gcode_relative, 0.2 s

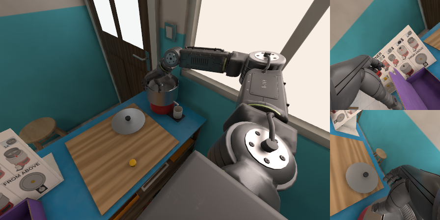R 507 -398 255, 2 1 -100, 87 50 2, 58, tips 13 4 104, 18 75 106, 3 75 106, -11 75 102, -22 73 92. L 450 346 364, 0 0 -100, -100 0 0, 81, tips 13 10 103, 18 -89 104, 3 -90 105, -11 -90 102, -24 -88 86. Base. Head -47 47. Camera 107 -59 667, 46 -50 -73, -73 -68 0

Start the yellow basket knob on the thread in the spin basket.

T1 G91 G1 X-19.2 Y43.5 Z-27.0 A-0.3 B0.1 C3.2 S58.1
